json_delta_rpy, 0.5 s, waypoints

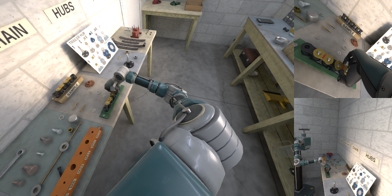R 592 -167 50, -1 2 -100, 85 52 0, 10, tips 18 28 107, 18 63 108, 7 44 65, -10 43 57, -22 41 52. Base. Camera 105 -52 637, 40 -37 -84, -68 -73 0

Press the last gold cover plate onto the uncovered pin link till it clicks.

{"arm": {"position": {"x": 0.3, "y": -0.6, "z": -4.4}, "rotation": {"roll": -0.2, "pitch": -0.4, "yaw": 0.0}, "grip": 0.00, "thumb": {"thumb_x": 0.0, "thumb_y": 7.0, "thumb_z": -4.1}, "index": {"index_x": 2.0, "index_y": -9.0, "index_z": -4.1}, "middle": {"middle_x": 0.0, "middle_y": 0.0, "middle_z": -0.1}, "ring": {"ring_x": 0.0, "ring_y": 0.0, "ring_z": 1.0}, "little": {"little_x": 0.6, "little_y": -0.8, "little_z": 0.8}}}
